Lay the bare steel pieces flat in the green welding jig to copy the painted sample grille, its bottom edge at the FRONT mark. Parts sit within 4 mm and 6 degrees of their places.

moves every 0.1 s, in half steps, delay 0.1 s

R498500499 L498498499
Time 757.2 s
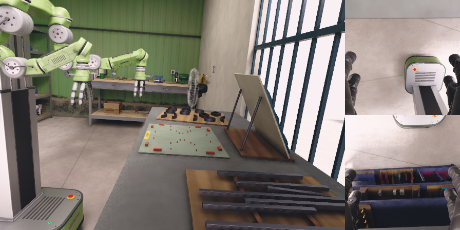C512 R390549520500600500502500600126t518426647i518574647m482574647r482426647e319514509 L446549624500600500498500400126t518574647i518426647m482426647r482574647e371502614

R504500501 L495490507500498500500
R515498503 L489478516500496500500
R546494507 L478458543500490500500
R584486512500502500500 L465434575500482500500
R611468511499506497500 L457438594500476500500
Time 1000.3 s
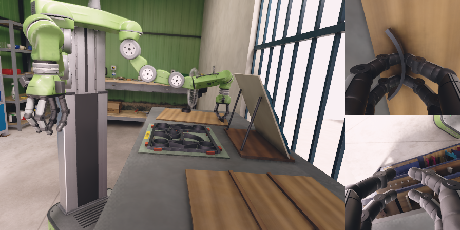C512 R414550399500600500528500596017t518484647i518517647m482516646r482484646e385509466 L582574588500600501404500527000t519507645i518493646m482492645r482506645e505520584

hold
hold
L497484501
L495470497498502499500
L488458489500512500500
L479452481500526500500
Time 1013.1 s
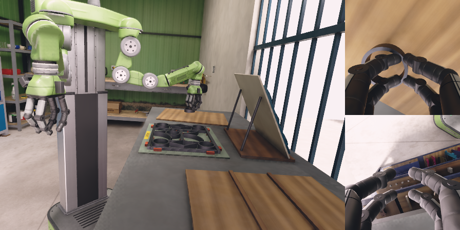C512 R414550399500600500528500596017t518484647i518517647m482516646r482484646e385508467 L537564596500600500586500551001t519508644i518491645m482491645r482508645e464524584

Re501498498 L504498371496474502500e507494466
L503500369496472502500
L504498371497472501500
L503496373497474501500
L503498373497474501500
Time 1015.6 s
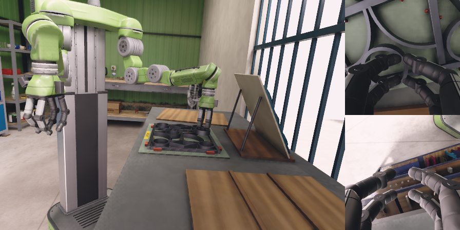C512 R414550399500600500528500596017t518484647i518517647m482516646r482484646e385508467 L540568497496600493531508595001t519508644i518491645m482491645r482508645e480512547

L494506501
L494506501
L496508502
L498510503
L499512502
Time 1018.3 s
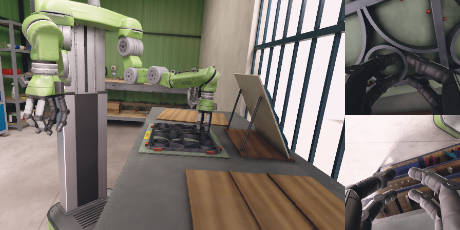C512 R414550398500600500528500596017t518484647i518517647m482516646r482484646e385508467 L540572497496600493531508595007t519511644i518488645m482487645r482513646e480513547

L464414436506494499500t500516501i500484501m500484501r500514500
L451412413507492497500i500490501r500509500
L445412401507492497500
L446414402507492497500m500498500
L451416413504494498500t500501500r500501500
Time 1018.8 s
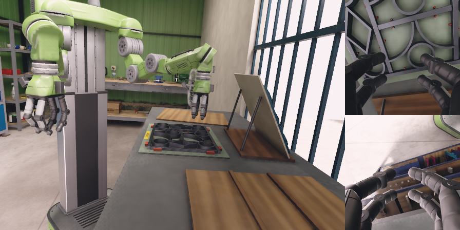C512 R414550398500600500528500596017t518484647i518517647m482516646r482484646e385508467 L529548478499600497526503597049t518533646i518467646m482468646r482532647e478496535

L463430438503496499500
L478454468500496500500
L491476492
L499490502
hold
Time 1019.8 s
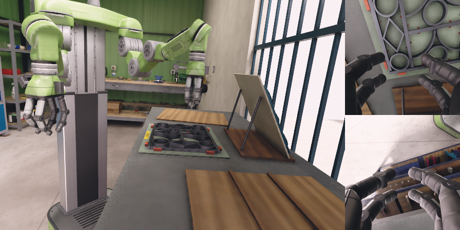C512 R414550398500600501528500596017t518484647i518517647m482516646r482484646e385508467 L521532463500600500521500598051t518533646i518467647m482467646r482533647e476484524

hold
hold
hold
hold
hold
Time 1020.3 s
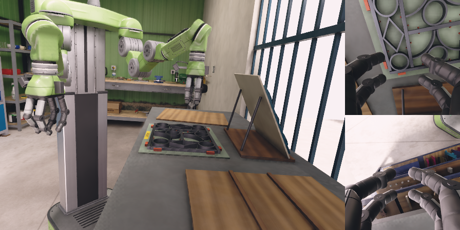C512 R414550398500600501528500596017t518484647i518517647m482516646r482484646e385508467 L521532463500600500521500598051t518533646i518467647m482467646r482533647e476484524

done
